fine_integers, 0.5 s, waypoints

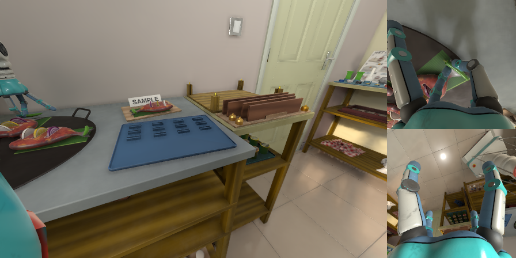R 301 -379 313, 0 0 -100, 0 100 0, 126, tips 0 -73 123, 72 0 123, 0 72 123, -72 0 123. L 122 869 28, 0 0 -100, 38 93 0, 6, tips 0 10 122, 92 0 112, 0 -9 123, -89 0 115. Base. Head 40 27. Camera 147 59 222, 68 57 -45, 64 -77 0
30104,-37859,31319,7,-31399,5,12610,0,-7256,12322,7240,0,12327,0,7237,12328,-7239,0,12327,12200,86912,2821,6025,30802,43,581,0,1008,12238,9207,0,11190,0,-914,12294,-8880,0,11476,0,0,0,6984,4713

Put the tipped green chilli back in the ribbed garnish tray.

30085,-37894,31318,7,-31406,-1,12610,0,-7253,12323,7235,0,12329,0,7235,12329,-7235,0,12329,14387,82816,7624,6030,30800,45,0,0,108,11838,8251,0,11882,0,311,11584,-8489,0,11721,0,8,-2,6979,4712
